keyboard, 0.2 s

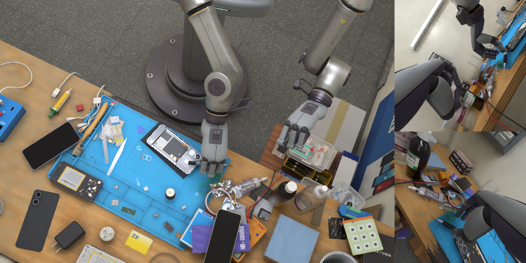R 116 1102 353, -7 99 -8, -4 -8 -100, 30, tips 16 28 137, 25 74 138, 6 75 138, -14 76 134. L 321 1042 365, -14 70 -70, 65 60 47, 0, tips 16 -42 112, 24 -56 113, 5 -32 81, -11 -28 71. Camera 1154, 6 93 37, 100 -7 0

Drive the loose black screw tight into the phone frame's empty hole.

R> d3 f7 s3 x1 L> thumb 1 -5 -3 index -1 5 -3 middle 0 0 2 ring 0 0 2
